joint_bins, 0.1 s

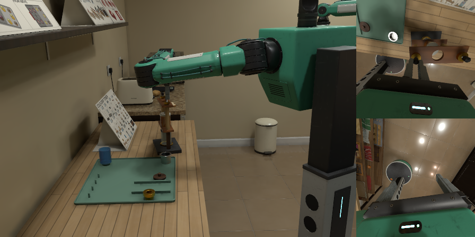R joints 17 115 -4 125 118 -87 30, 374 -445 1349, 0 0 -100, 0 -100 0, 110. L joints 75 55 -73 96 81 -95 102, 610 353 1157, 1 0 -100, 90 -44 1, 14. Torso joints 836. Camera -974 1066 1555, 86 -42 -29, -44 -90 -3

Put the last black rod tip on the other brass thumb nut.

128 128 128 128 128 128 128 255 127 128 128 128 128 129 128 0 128
